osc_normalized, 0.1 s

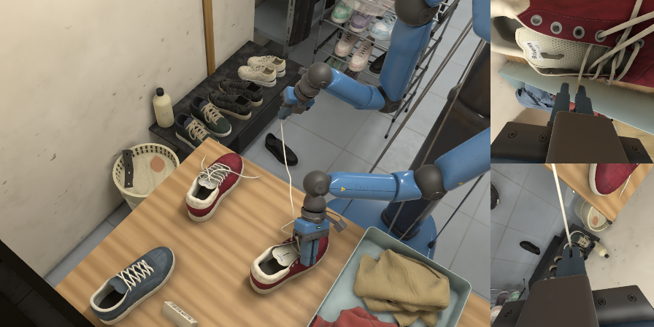R 368 -371 986, 25 -34 -91, 84 -38 38, 2. L 604 57 913, 42 49 -76, -90 13 -41, 13. Base. Camera 1045 342 2039, -35 -47 -81, -82 57 2

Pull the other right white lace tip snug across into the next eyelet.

[0.000, 0.000, 0.000, 0.000, 0.000, 0.000, 1.00, -0.007, -0.050, 0.004, -0.037, 0.065, 0.007, 0.73, 0.000, 0.000, 0.000]
